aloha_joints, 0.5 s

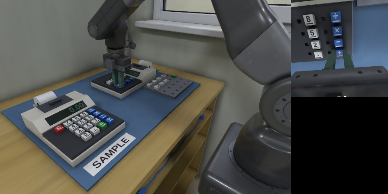R joints -3 48 79 0 53 91, 606 -33 60, 0 0 -100, -100 -4 0, 19. Torso joints 413. Base. Camera 113 409 377, 54 -68 -50, -78 -62 1
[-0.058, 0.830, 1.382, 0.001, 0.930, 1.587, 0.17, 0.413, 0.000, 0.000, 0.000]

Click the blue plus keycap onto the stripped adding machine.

[-0.058, 0.832, 1.385, 0.001, 0.925, 1.587, 0.31, 0.414, 0.000, 0.000, 0.000]
